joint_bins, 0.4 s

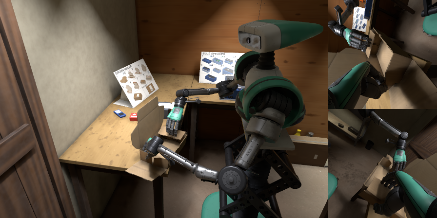R joints 30 42 -40 111 75 -64 -37, 409 -61 877, 2 13 -99, 20 97 13, 58, tips 15 10 124, 21 83 125, 4 83 125, -13 83 122, -28 85 109. L joints 28 37 -30 93 78 -62 -99, 522 138 846, 54 -14 -83, 26 97 0, 0, tips 14 -36 124, 21 -48 125, 4 -50 125, -13 -51 122, -28 -49 109. Torso joints 292. Base. Camera 262 979 1572, 18 -87 -46, -98 -20 -1

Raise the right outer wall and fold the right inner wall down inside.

128 128 128 128 128 128 128 152 128 128 128 128 128 128 128 128 128 128 128 128 128 128 128 127 127 128 126 128 129 125 0 128 128 128 128 128 128 128 128 128 128 128 128 128 128 128 128 128 128 128
